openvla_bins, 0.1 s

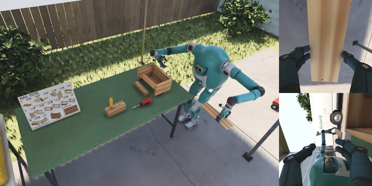R 274 -307 1968, 52 60 -60, -6 73 68, 51, tips 0 -35 146, 12 33 147, -12 34 147. L 744 237 1699, -5 73 68, 90 -26 35, 79, tips 0 50 145, 12 -46 146, -12 -46 146. Base. Camera 1359, 5 -73 -68

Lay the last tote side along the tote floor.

128 128 128 128 128 128 104 128 128 128 128 128 128 128 128 128 128 128 128 128 128 128 129 128 128 128 128 128 128 128 128 128 133 115 128
